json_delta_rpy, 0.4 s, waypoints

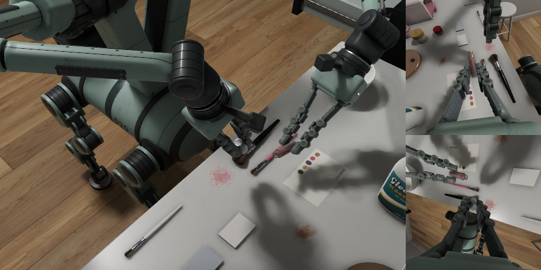R 518 -177 101, 11 40 -91, -7 -91 -41, 15. L 582 -88 80, -9 -73 -68, -100 8 4, 16. Camera 800 -579 700, -44 47 -76, 74 68 0

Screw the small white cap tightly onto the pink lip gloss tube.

{"right": {"position": {"x": 0.3, "y": 24.7, "z": 26.3}, "rotation": {"roll": 15.5, "pitch": -3.7, "yaw": -1.1}, "grip": 0.08}, "left": {"position": {"x": -38.0, "y": 32.9, "z": 10.5}, "rotation": {"roll": -10.8, "pitch": -1.5, "yaw": -9.5}, "grip": 0.00}}
